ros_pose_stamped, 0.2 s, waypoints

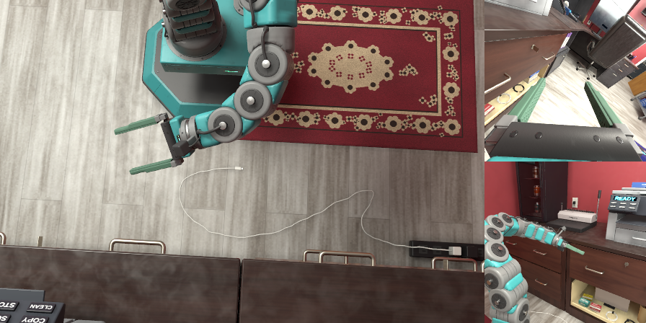R 478 -87 780, 22 -92 -31, -85 -34 41, 80. Camera 663 168 1780, -17 -1 -99, -6 100 0
pose: {position: {x: 0.4785, y: -0.0870, z: 0.7797}, orientation: {x: 0.731, y: -0.347, z: 0.370, w: 0.456}}
gripper: {position: 0.0800}

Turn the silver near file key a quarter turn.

pose: {position: {x: 0.4779, y: -0.0867, z: 0.7793}, orientation: {x: 0.731, y: -0.347, z: 0.370, w: 0.456}}
